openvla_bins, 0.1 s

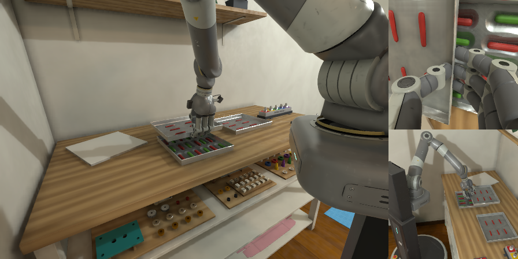R 14 5 783, -13 81 57, 48 55 -68, 0, tips 0 -12 175, 30 9 177, 0 9 177, -30 8 177. Base. Camera 332, -3 -95 -32

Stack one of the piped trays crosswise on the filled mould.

133 134 113 128 129 129 0 128 129 128 128 128 128 128 128 128 128 129 129 128 128 128
